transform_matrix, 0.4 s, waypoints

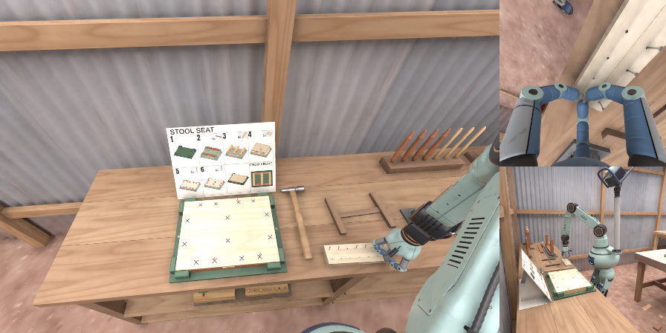R 278 -291 803, 0 0 -100, 100 -3 0, 13, tips 0 -14 132, 12 7 133, -12 7 133. Base. Head -5 48. Camera 48 203 1564, 67 -6 -74, -9 -100 0
matrix: 0.034 0.999 -0.001 0.278 0.999 -0.034 0.003 -0.291 0.003 -0.001 -1.000 0.803; gripper: 0.013; thumb: 0.000 -0.014 0.132; index: 0.012 0.007 0.133; middle: -0.012 0.007 0.133
base: 0.000 0.000 0.000
head: -0.086 0.839

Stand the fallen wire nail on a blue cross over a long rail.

gripper: 0.000; thumb: 0.000 -0.008 0.132; index: 0.006 0.004 0.133; middle: -0.006 0.004 0.133
